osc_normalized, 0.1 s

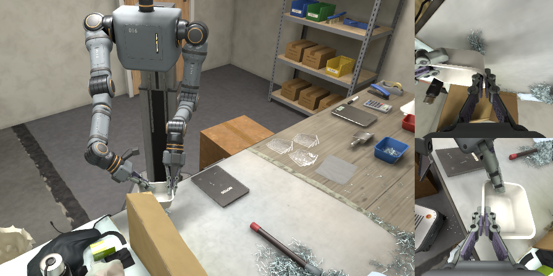R 583 109 98, -8 75 -65, 95 25 17, 2. L 599 193 101, 60 0 -80, -25 95 -18, 2. Camera 1468 377 930, -83 -6 -56, -9 100 3

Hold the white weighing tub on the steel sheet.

[0.000, 0.000, 0.000, 0.000, 0.000, 0.000, 0.99, 0.003, 0.000, 0.000, -0.002, 0.001, 0.011, 0.59]
